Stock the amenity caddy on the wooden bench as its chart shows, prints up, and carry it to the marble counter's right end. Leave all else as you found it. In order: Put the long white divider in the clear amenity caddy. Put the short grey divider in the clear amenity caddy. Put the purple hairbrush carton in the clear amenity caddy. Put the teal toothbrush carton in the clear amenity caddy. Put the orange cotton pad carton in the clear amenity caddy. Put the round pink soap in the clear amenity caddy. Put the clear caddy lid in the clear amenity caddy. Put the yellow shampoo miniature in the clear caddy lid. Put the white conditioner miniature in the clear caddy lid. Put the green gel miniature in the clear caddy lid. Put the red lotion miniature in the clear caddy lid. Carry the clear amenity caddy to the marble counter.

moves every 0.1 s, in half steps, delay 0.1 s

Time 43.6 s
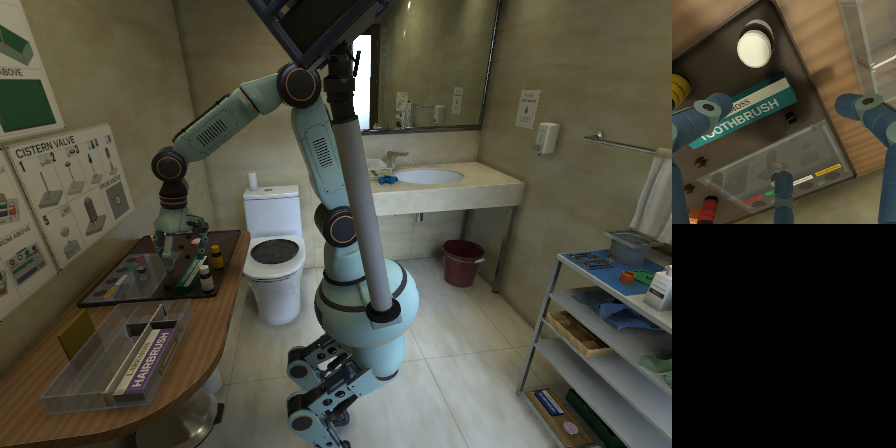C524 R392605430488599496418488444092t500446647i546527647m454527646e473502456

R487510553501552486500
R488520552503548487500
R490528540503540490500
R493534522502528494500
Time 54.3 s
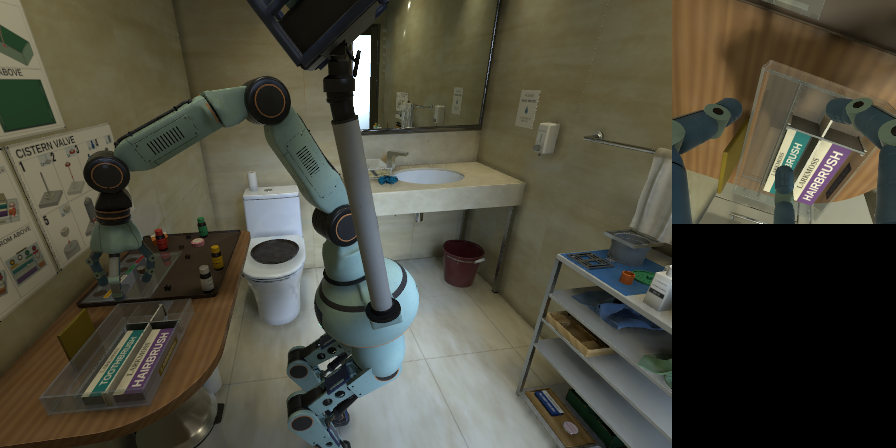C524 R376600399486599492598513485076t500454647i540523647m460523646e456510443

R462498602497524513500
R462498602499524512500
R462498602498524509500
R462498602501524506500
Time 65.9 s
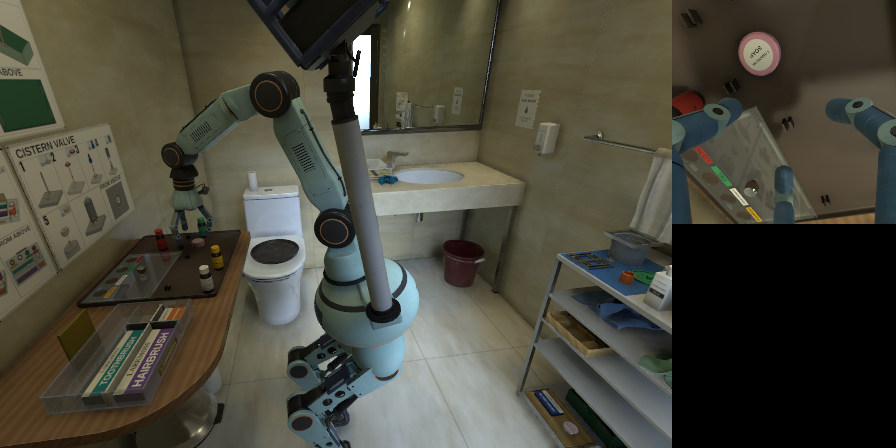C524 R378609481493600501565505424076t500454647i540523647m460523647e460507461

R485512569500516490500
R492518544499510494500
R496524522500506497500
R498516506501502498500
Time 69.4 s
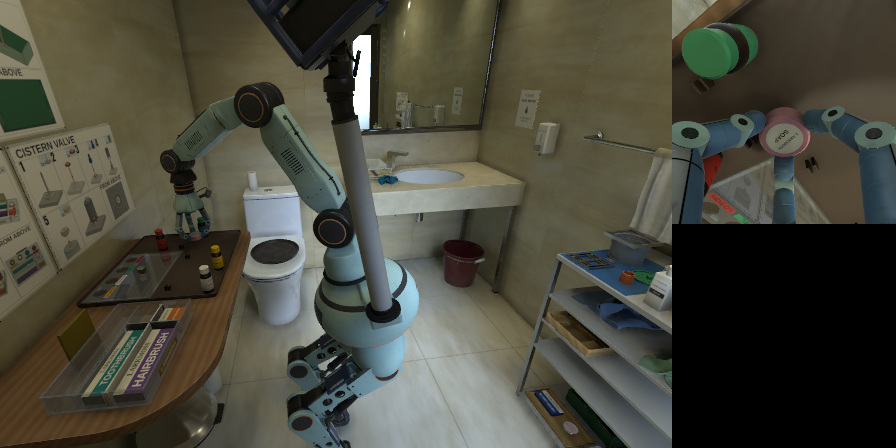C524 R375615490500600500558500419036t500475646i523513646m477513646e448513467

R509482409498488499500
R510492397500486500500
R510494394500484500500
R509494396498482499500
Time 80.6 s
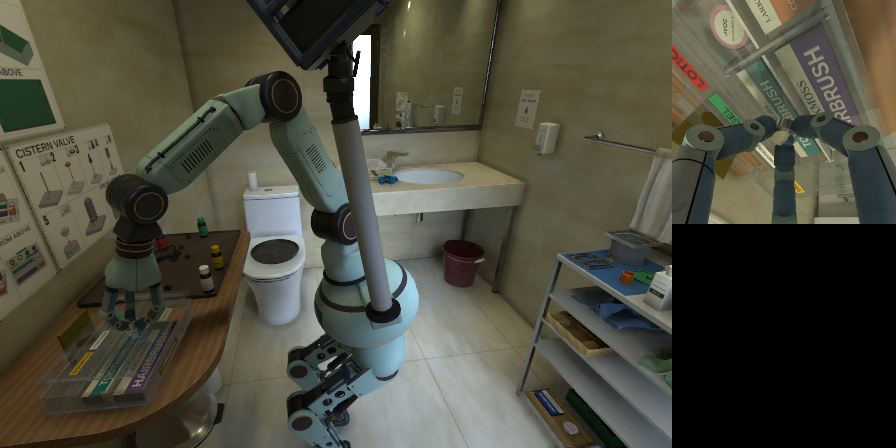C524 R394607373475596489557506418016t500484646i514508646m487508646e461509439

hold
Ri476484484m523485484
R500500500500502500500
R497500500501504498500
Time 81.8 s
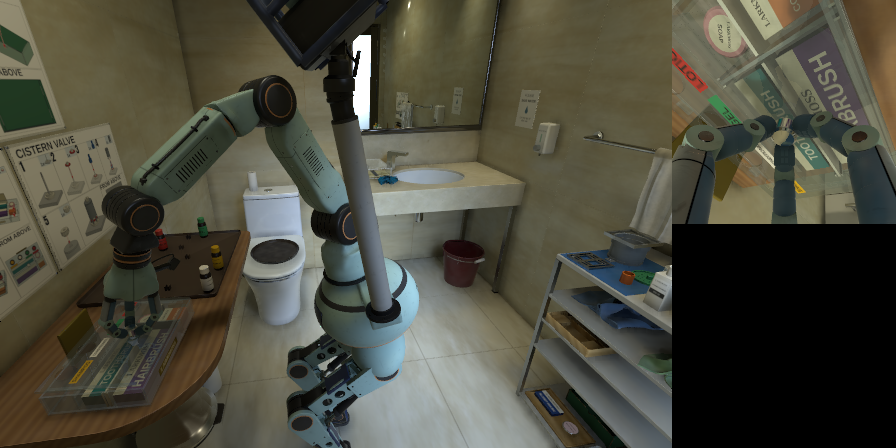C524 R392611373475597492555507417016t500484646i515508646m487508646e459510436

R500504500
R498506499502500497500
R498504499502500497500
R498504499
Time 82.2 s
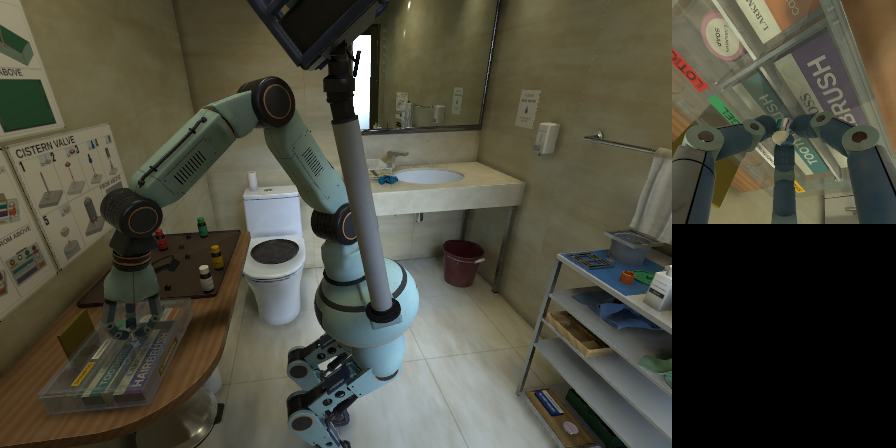C524 R392612373477597493555507417016t500484646i515508646m487508646e458511436

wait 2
R500502500t500516492i481488488m517488489
Rt500506498i493496497m506496497
R500500500t500499500i501500500m499500500
Rt500497500i503502500m497502500
Rt500495500i504502500m496502500
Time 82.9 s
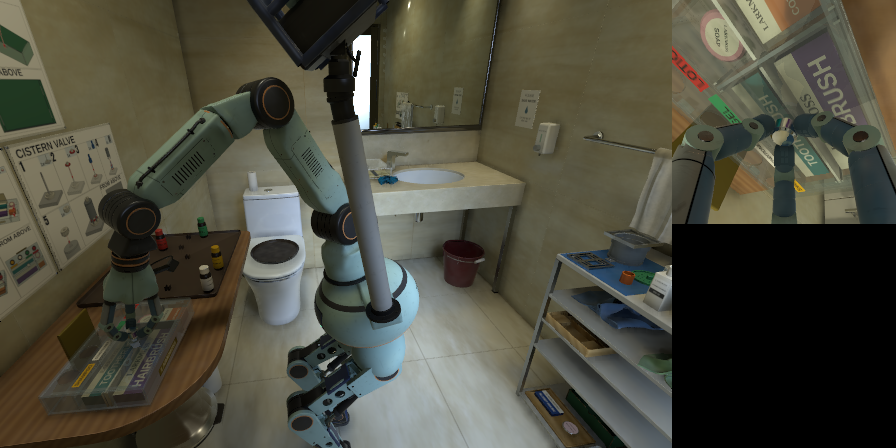C524 R392612373477597493555507417019t500482647i516509646m486509646e458511435

Rt500490500i508505500m491505500
hold
Rt500495500
hold
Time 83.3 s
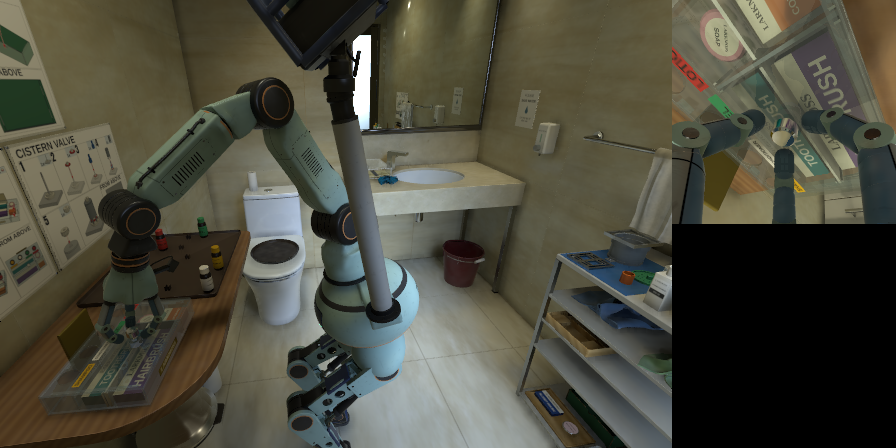C524 R392613373477597493555507417036t500473647i522513646m478513646e458511435

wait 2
Ri502501501
R500498500
R502482501
R502466504500502500500i501501501
R504458518500506500500i499500500
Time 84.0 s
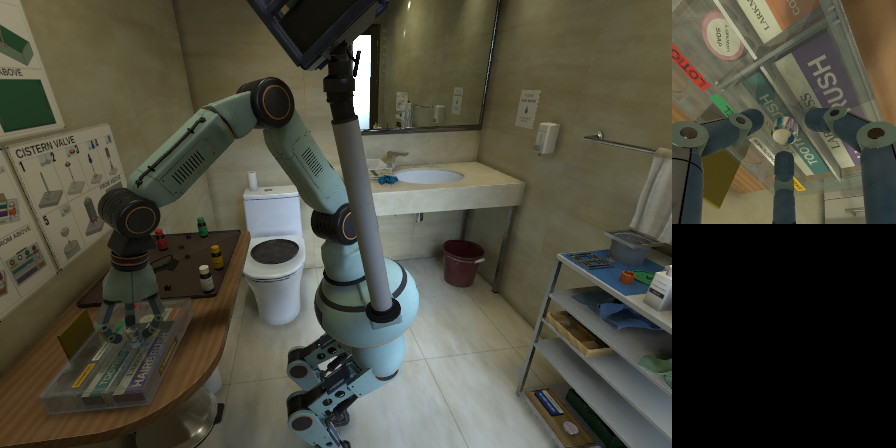C524 R392611373477597493555507417039t500473647i525514647m476514646e458511435

R506456538497510500500
R511466564495518504500
R516478588494524505500
R518486602492528504500
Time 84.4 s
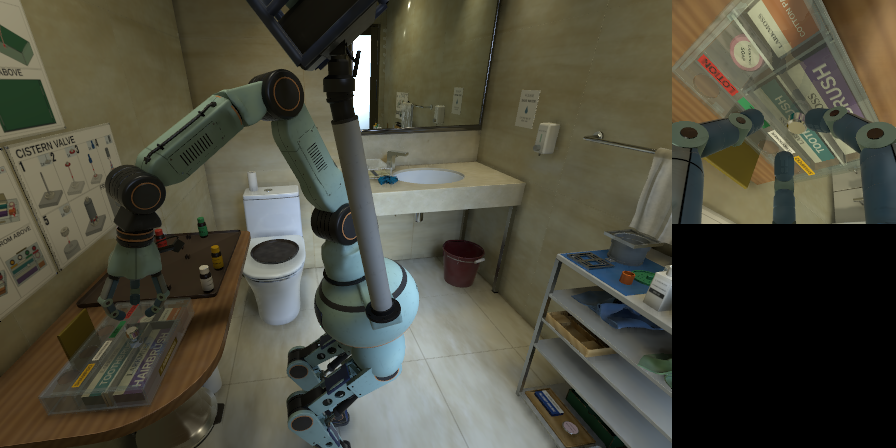C524 R394602381476597493548506412039t500473647i524514647m476514646e464507443

R520490606492530501500
R520492606493532502500
R519492607493534502500
R518492605494536501500
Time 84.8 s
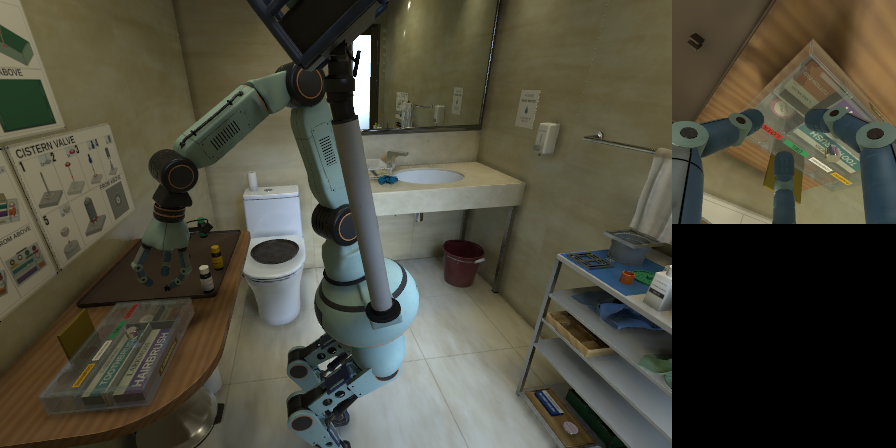C524 R398600404471596493527501404039t500473647i524514647m476514646e477501456

R518492605494536498500
R517492606495534496500
R517492606496534495500
R518492605496532495500
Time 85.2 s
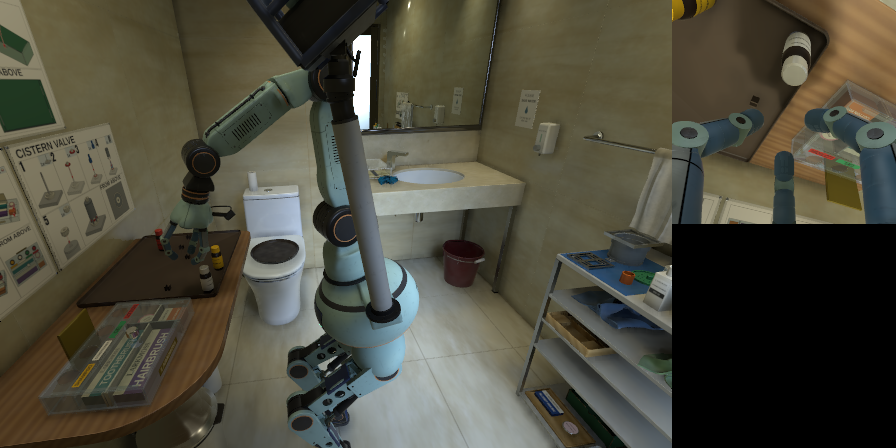C524 R402598427470595495501495400039t500473647i524514647m476514646e491500463

R518492602499528494500
R515496589499522494500
R511500571500516497500
R506512548501510498500
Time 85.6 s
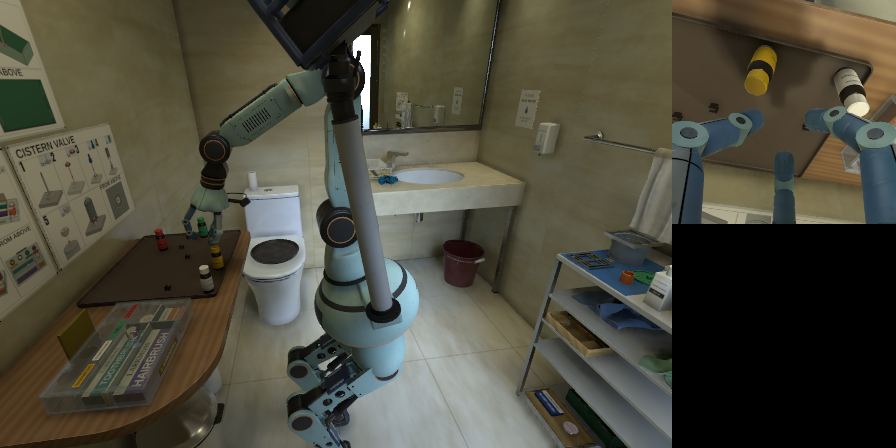C524 R406597448473596497480492402039t500473647i524514647m476514646e501499460

R503520525501506498500
R500516510
hold
hold
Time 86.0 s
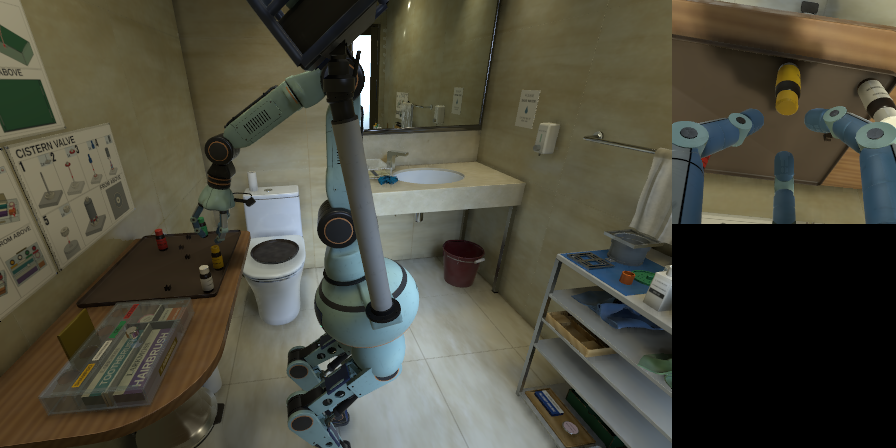C524 R407600455474596499475492404039t500473647i524514647m476514646e501499458

hold
R498512499
R500526497
R500534497
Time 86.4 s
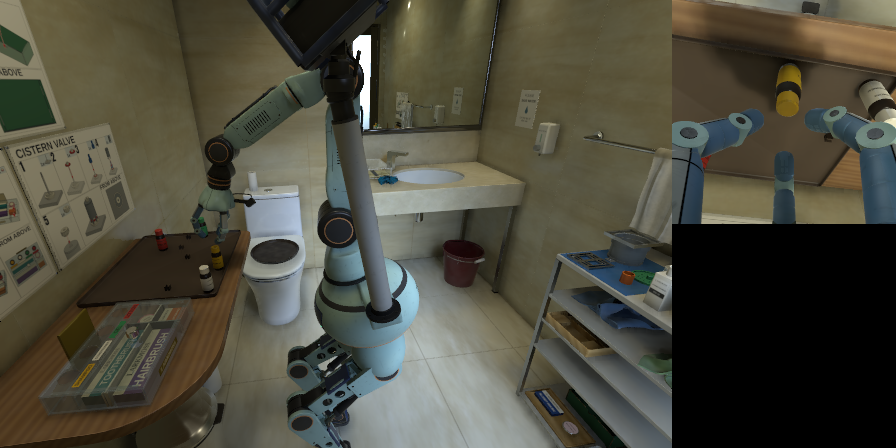C524 R407601455474596499475492404039t500473647i524514647m476514646e500499458

R500534497
R500532500499502502500
R500528500
R500516500500500500500
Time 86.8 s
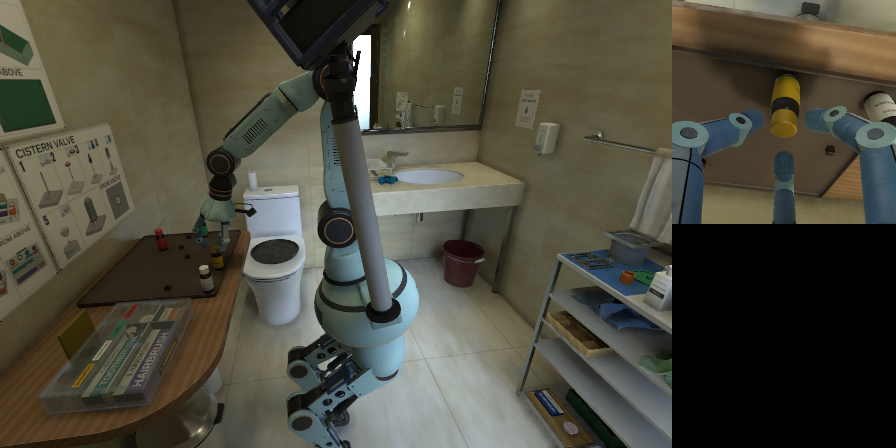C524 R407608455473596499474492404039t500473647i524514647m476514646e496499458

R500504500
hold
hold
Rt500505500i495497500m503498501
hold
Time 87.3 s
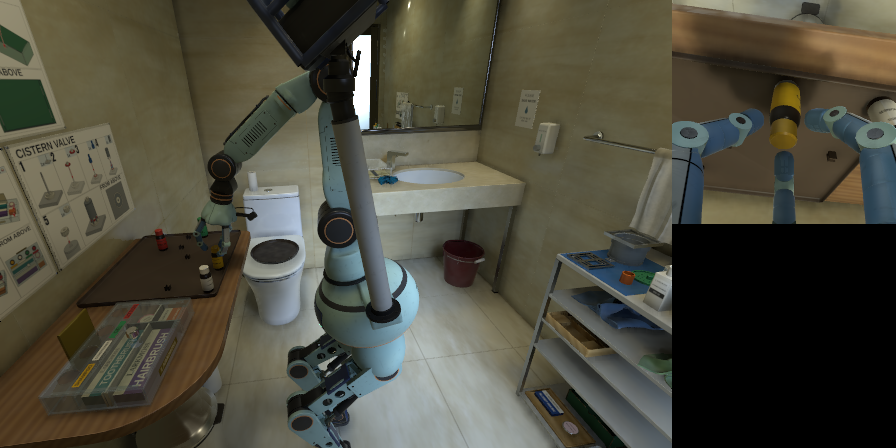C524 R407610455473596499474492404039t500473647i524514647m476514646e494499458

Rt500505500m504498500
Rt500505500i495497500m505497500
Rt500505500i495497500m505497500
Rt500505500i495497500m505497500
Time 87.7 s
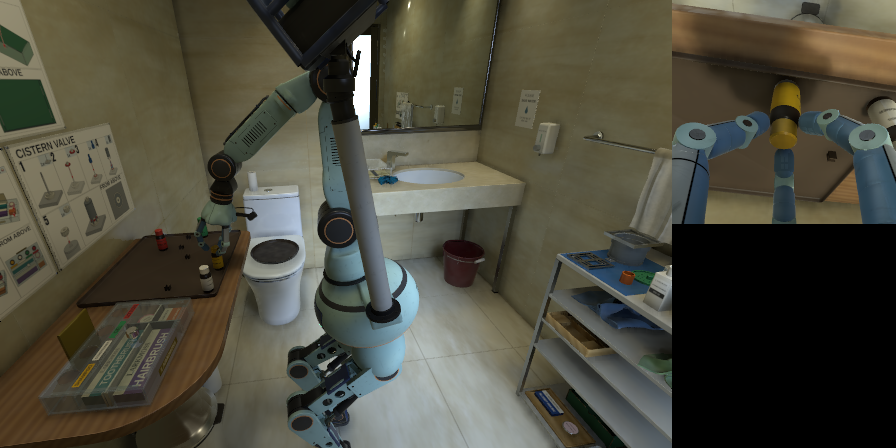C524 R407610455473596499474492404028t500479647i519511647m480512647e494499458

Rt500505500i495497500m505497500
Rt500501500i497498500m501499500
Rt500504498i494496497m506496497
Rt500508495i489493493m511493493
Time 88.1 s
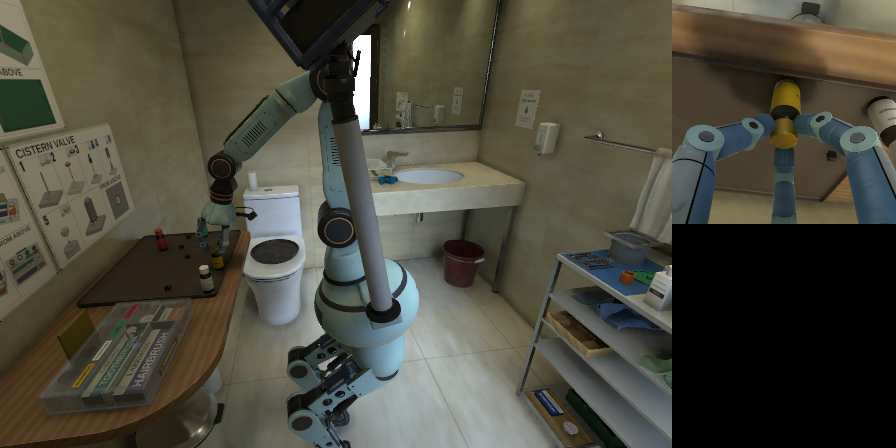C524 R407610455473596499474492404021t500482647i515509648m483510648e495499458

Rt500510495i488493493m513493493
Rt500508496i491495495m510495495
R500492500m509495496
R500480500
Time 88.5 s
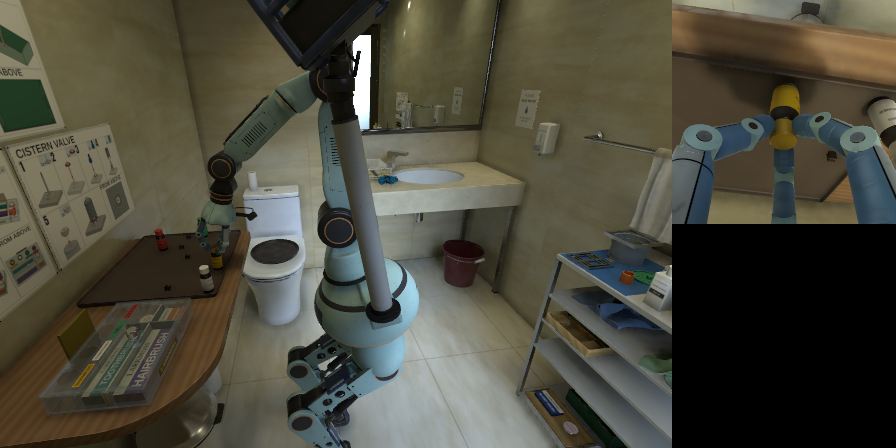C524 R407610455473596499474492404018t500483646i514508647m485509646e494499458

R499466494
R497458485500496500500i490494495
R489458464498492499500
R482466438500490497500t500509496i490494494m510494495
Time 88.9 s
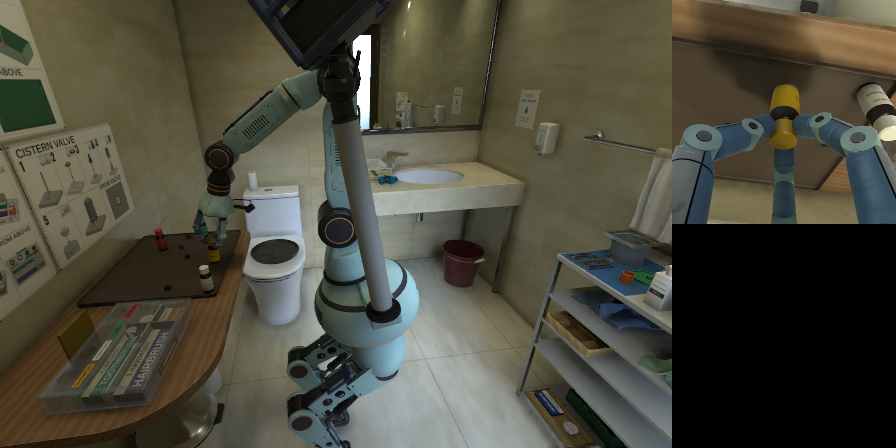C524 R406602453473596498476492403018t500483646i514508647m485509646e498499458

R475476418501488498500
R473484407498484499500t500510496i488493493m511493494
R472490401498482499500t500511495i487492493m513492493
R471492400498480499500
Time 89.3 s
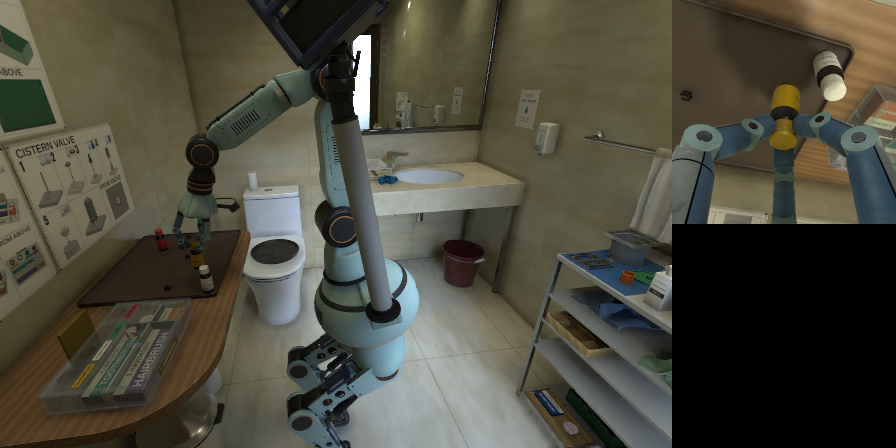C524 R401597434475597496486492401018t500483646i514508646m485509646e493499461

R472492398498480499500
R472490398500478497500
R471490400500478497500
R471492400498478499500
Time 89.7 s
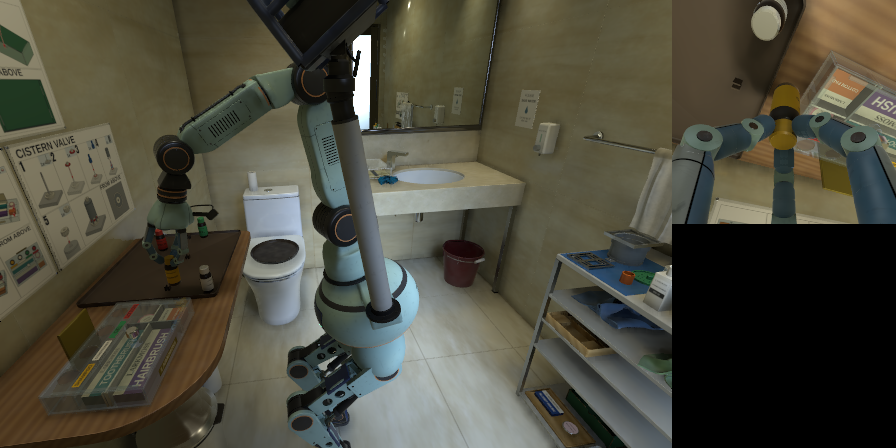C524 R395595412477597493501494400018t500483646i514508646m485509646e480501458

R471492400498478499500
R471490400498478499500
R471490400498478499500
R471490400498478499500
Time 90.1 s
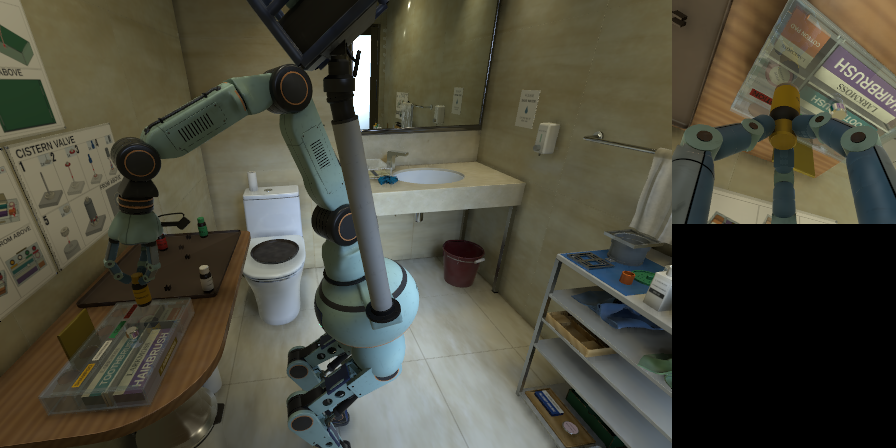C524 R389593390480598490517494402018t500483646i514508646m485509646e467505449

R471492403498480499500
R470492401498482499500
R472492401498482499500
R473494404500484500500
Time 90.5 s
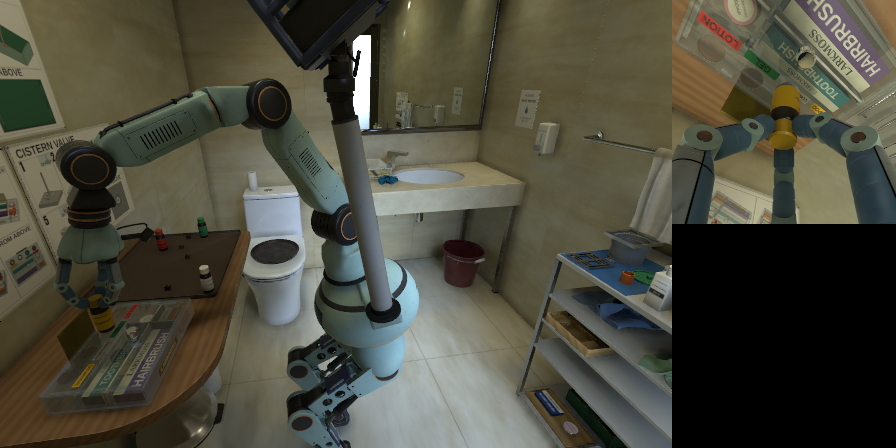C524 R382591368484598488532493405018t500483646i514508646m485509646e456512436

R475504418500486500500
R481518435500490500500
R488528460499494502500
R495532481497496500500
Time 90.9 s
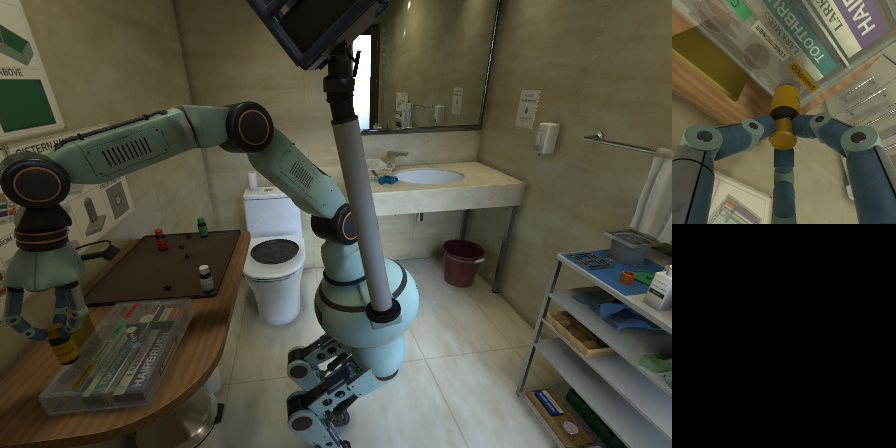C524 R378593352485598487540494409018t500483646i514508646m485509646e447522423

R498526496
R500512500
hold
hold
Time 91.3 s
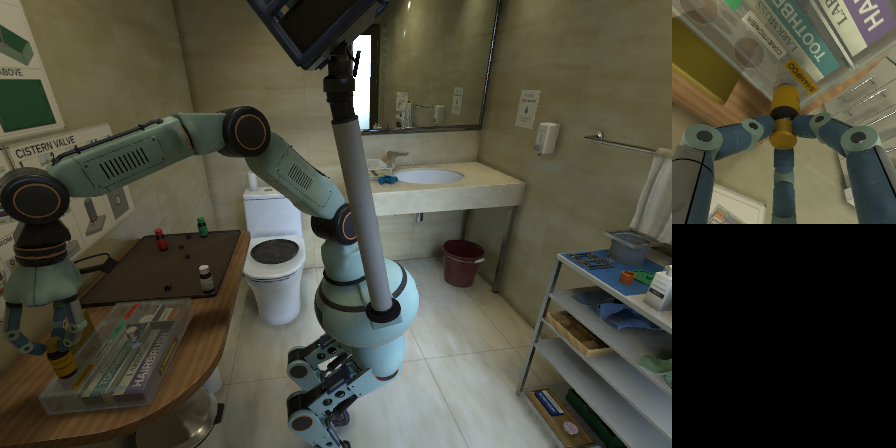C524 R377597350486598486541493409018t500483646i514508646m485509646e446524421

hold
R498502499502500501500
R498504499503500502500
R498508499503500502500
R500514500
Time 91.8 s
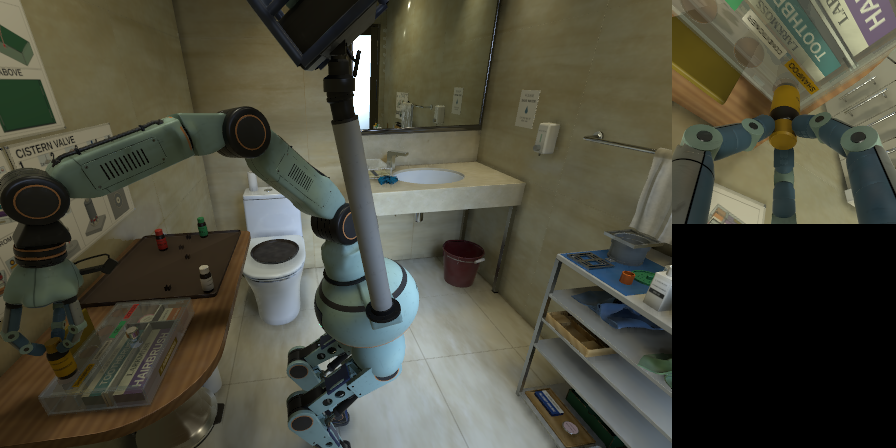C524 R377598350485598487541494409018t500483646i514508646m485509646e446524421

R500518500m512492494
R500522500
R500528500
R500532500
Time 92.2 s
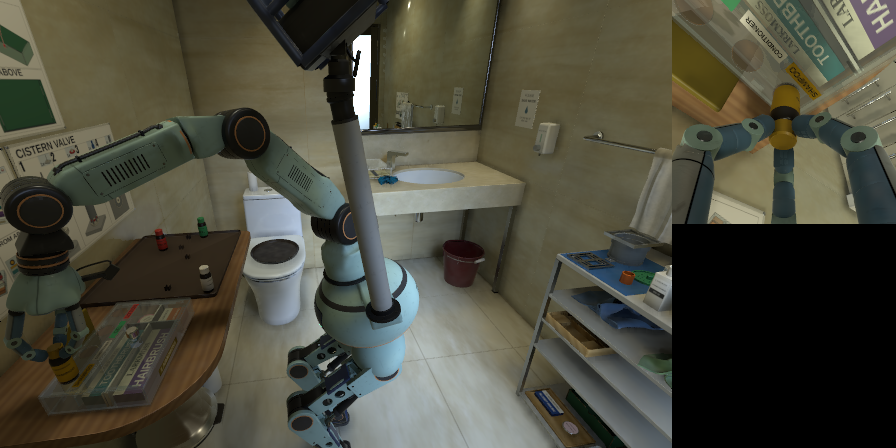C524 R377602350484598488541495409018t500483646i514508646m485509646e446525420

R500532500
R500528500
R500520500
R500514500
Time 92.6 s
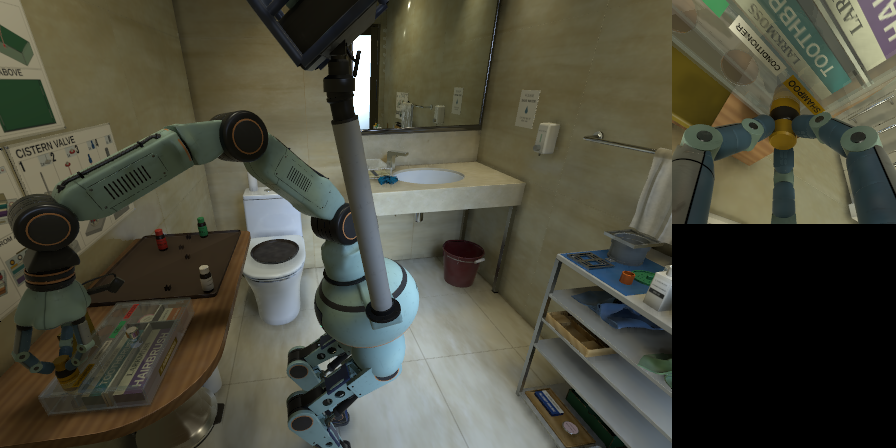C524 R377608350484598488541495409018t500483646i514508646m485509646e445526419

R500508500
hold
hold
Rt500509496i490494495m509494496
Rt500503499i497498499m503498499
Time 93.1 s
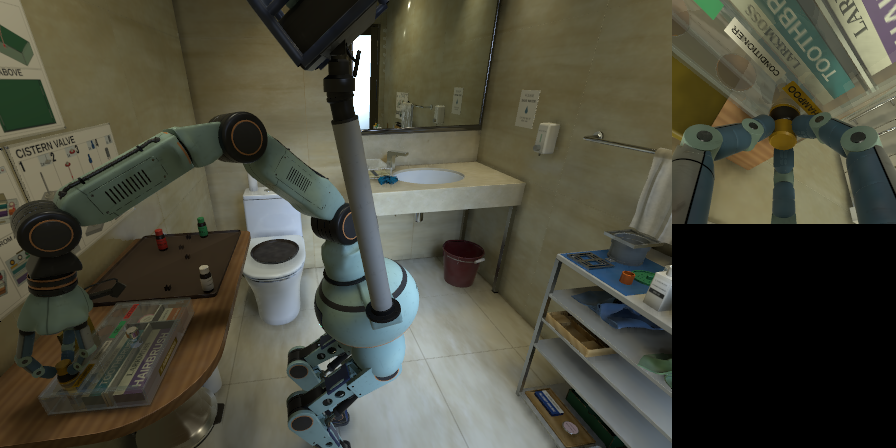C524 R377610350484598488541495409018t500483646i514508646m484509646e444526419

Rt500499500i501500500m499500500
Rt500497500i503501500m497501500
R500500500t500495500i504502500m496502500
Rt500490500i509506500m492505500
Rt500492500i508505500m494504500
Rt500496500i505503500
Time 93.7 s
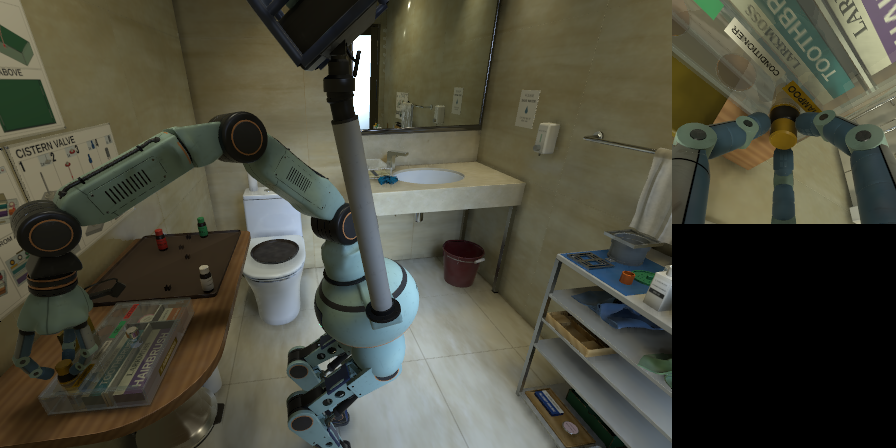C524 R377610350484598488541495409029t500477647i519510647m480511647e444526419

hold
hold
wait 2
R500496500
R500482500
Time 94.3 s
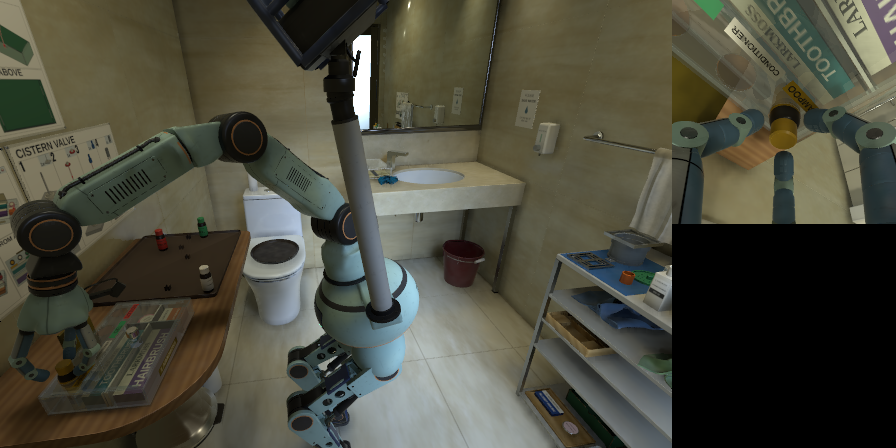C524 R377610350484598488541495409038t500473647i523514647m476514647e444526419

R502466504
R507458518499504502500
R515458537499506502500
R527468561498510503500
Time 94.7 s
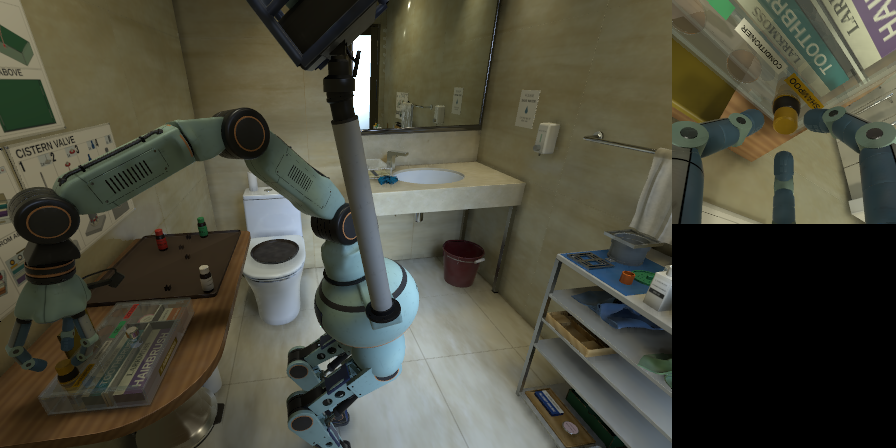C524 R378604351484598487540495409038t500473647i523514647m476514647e446524421

R534480581496514505500
R541488594496518505500
R542494600496520505500
R542496600496520505500
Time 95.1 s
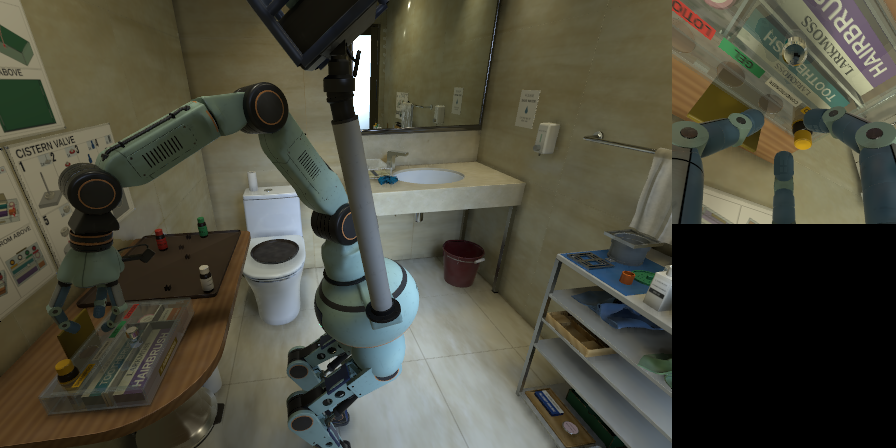C524 R384599368479597486531493405038t500473647i523514647m476514647e456512435

R542494600498520503500
R543494598499522502500
R542496597500522500500
R540496599501522498500
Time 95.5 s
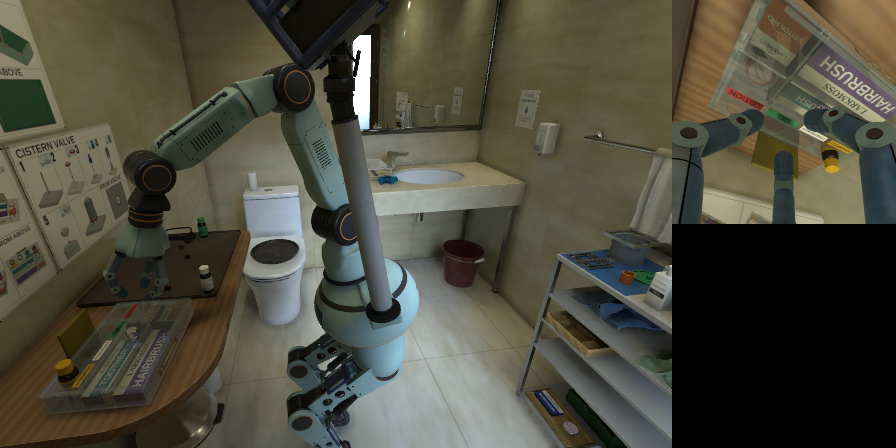C524 R394598390473596487516491402038t500473647i523514647m476514647e470503451

R540494599502520497500
R540494599501520496500
R538496595501518496500
R534498584504514495500
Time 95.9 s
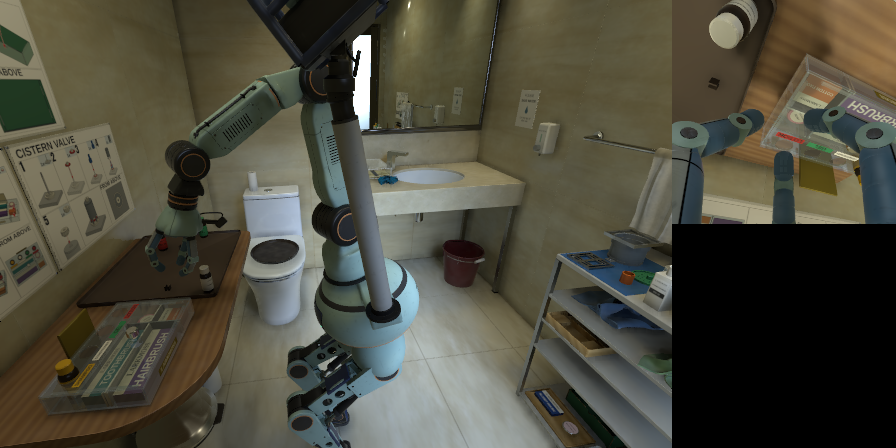C524 R403597412473596491501490400038t500473647i523514647m476514647e485500461

R528502569502510497500
R517512543501506498500
R509520522501504498500
R501516508
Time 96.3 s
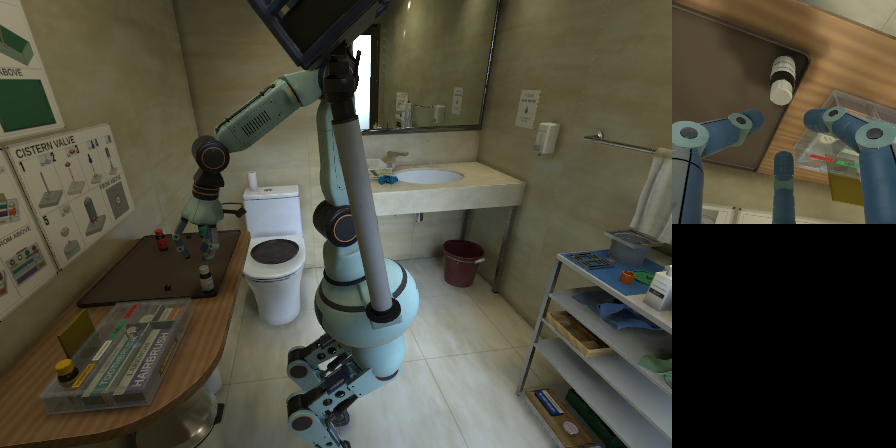C524 R409598426474596493493491401038t500473647i523513647m476514647e496499465

hold
hold
hold
R500514500
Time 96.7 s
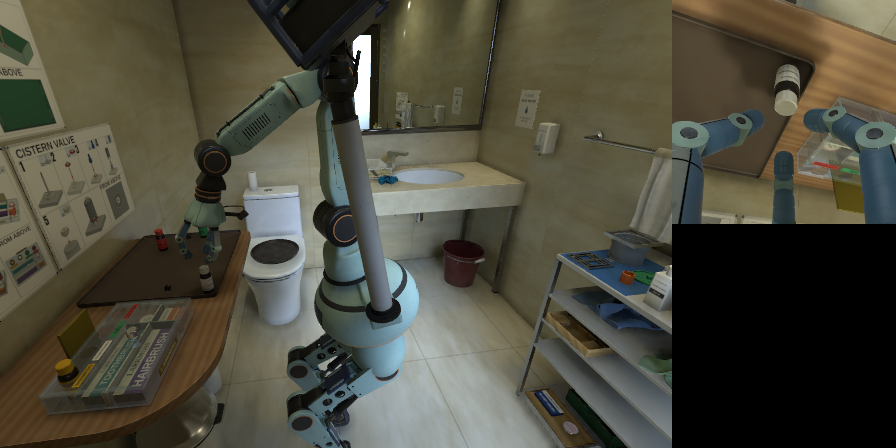C524 R409600428474596494492491401038t500473647i523513647m476514647e495499465

R500526500
R500532500
R500534500
R500532500
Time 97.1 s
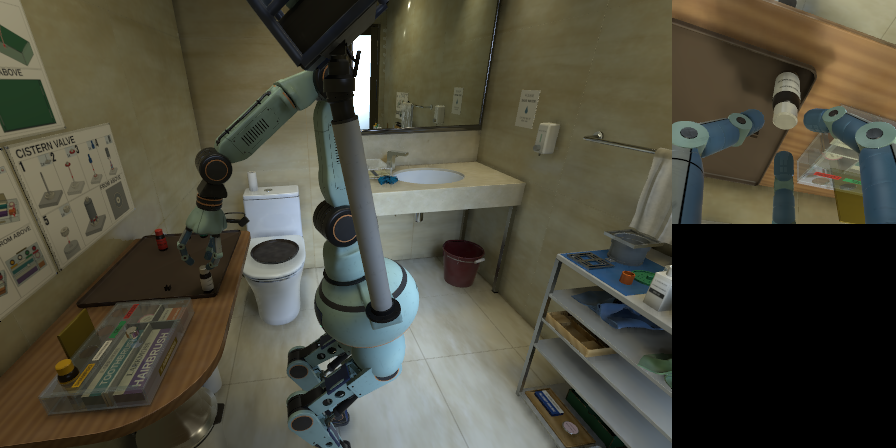C524 R409605428474596494492491401038t500473647i523514647m476514647e493499463

R500528500
R500516500
hold
hold
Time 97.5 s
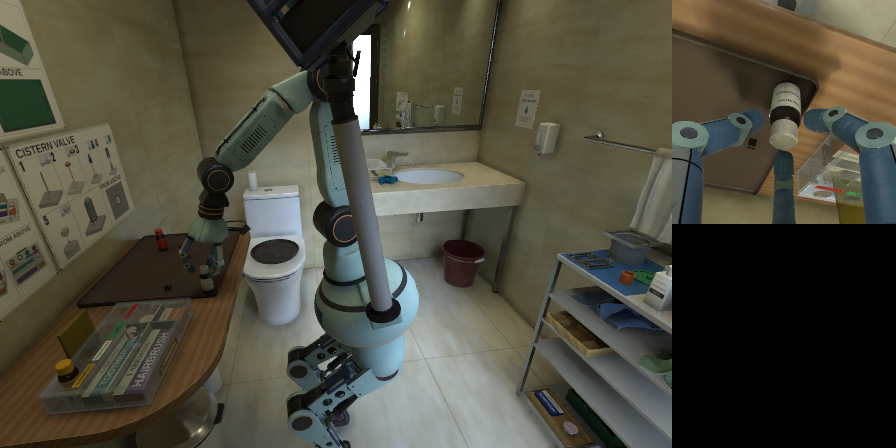C524 R409610428474596494492491401038t500473647i523513647m476514647e489500462

hold
Rt500505500i496497500m504498500
hold
Rt500505500i495498500m504498500
Rt500505500i495498500m504497500
Rt500505500i495498500m504497500
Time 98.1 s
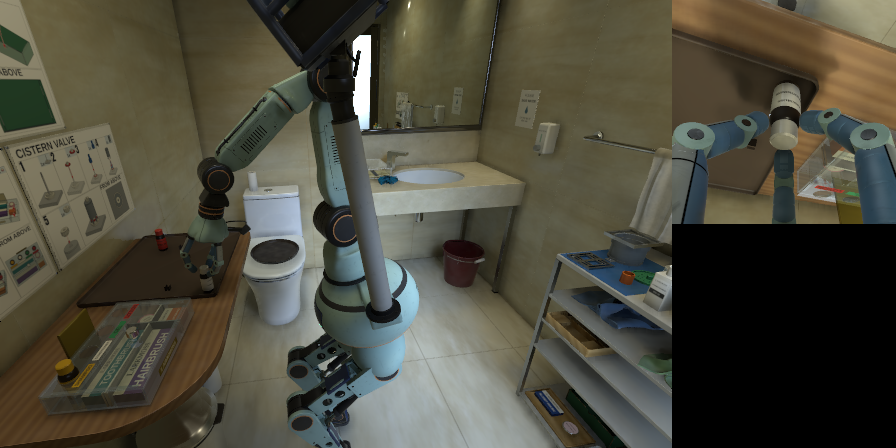C524 R409610428474596494492491401030t500478647i520511647m479512647e489500462

Rt500505500i495497500m504497500
Rt500505500i495497500m505498500
Rt500501500i498498500m501500500
Rt500504498i495497497m506497497
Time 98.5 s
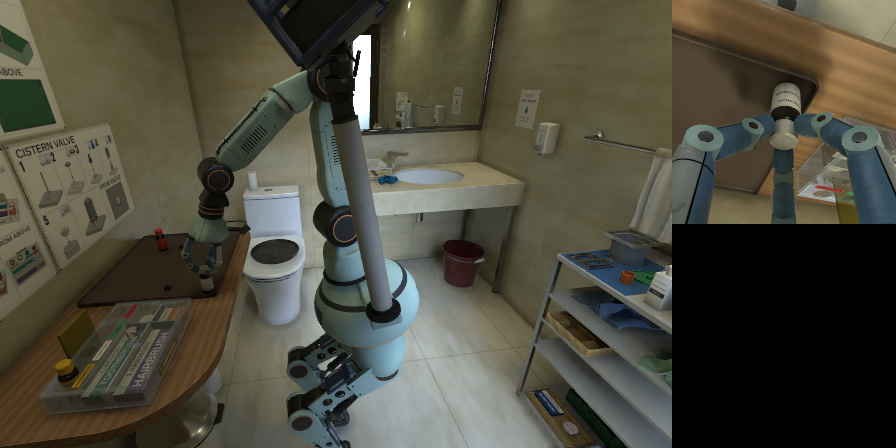C524 R409610428474596494492491401021t500483647i515509647m483510647e490500462

Rt500508496i490494494m511494494
Rt500511494i486492491m515491492
Rm513492493
R500492500i487493493
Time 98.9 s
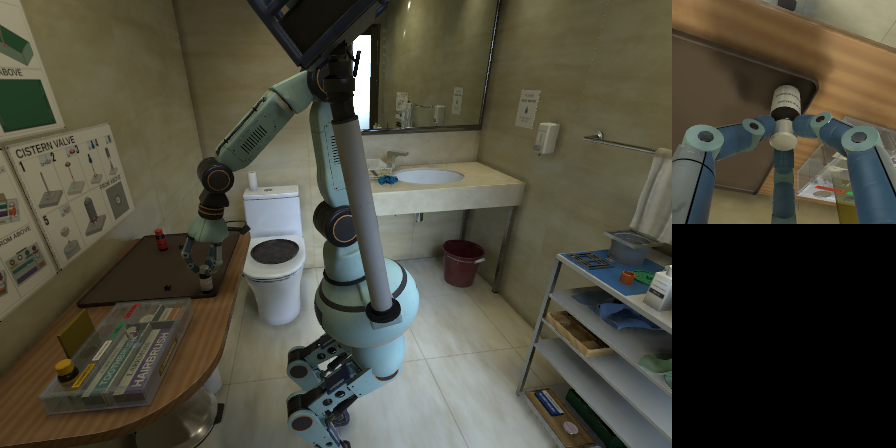C524 R409610428474596494492491401018t500484646i514508646m484509646e489500462

R500480500
R500466497
R496456492500496500500
R489452479500492500500
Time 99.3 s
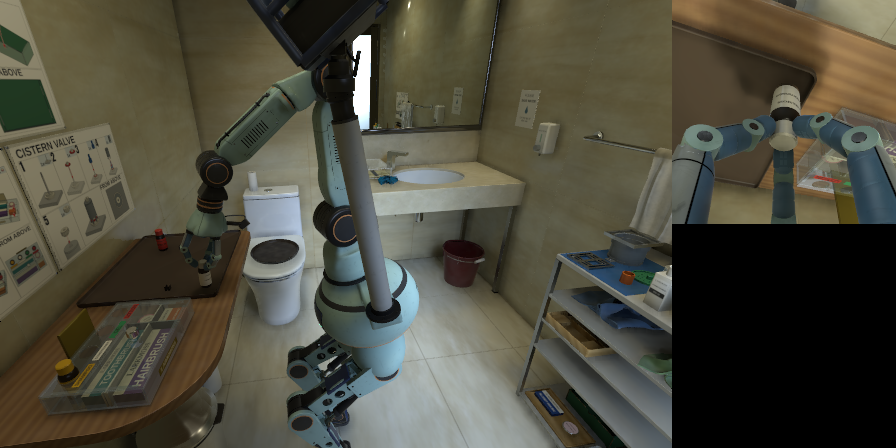C524 R409605427474596494492491401018t500484646i514508646m484509646e492499463

R481452463501490498500
R470460444500486497500
R459472426500480497500
R453484414500476497500
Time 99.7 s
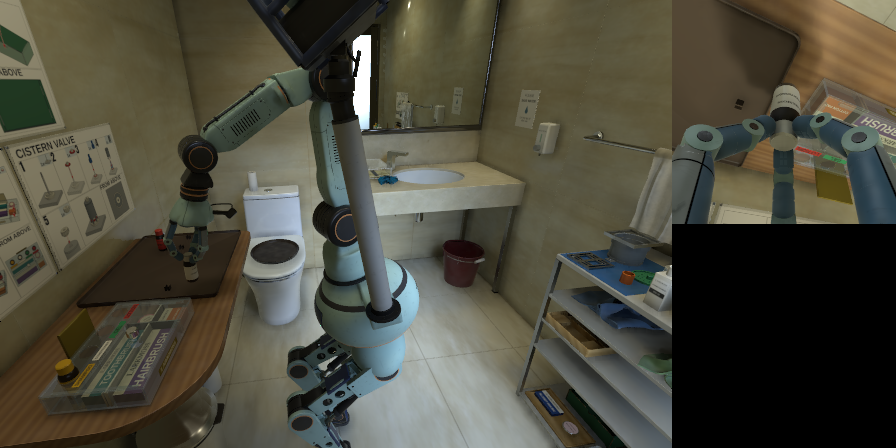C524 R404595417476597492501492400018t500484646i514508646m484509646e489500463

R451494410501474498500
R451498410501474498500
R451498410500474497500
R451498410498474499500
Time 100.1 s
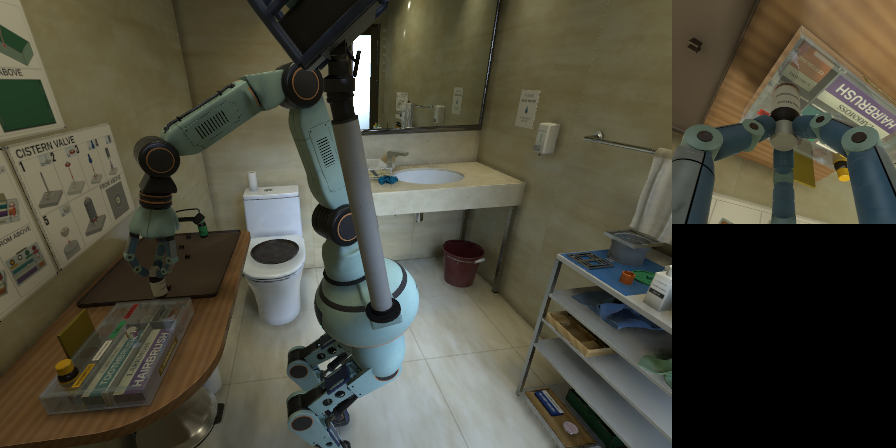C524 R393594398480597489520493402018t500484646i514508646m484509646e474502454

R451498410498474499500
R451498410500476500500
R451498412500478500500
R458500423498482499500
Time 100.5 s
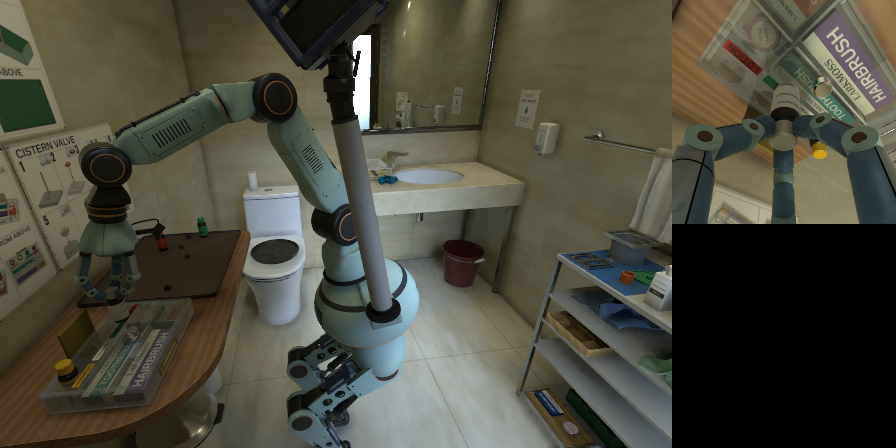C524 R383593378484598486538493408018t500484646i514509646m484509646e459509441

R466506436498488499500
R476514456499492502500
R488522476
R496520492499498502500
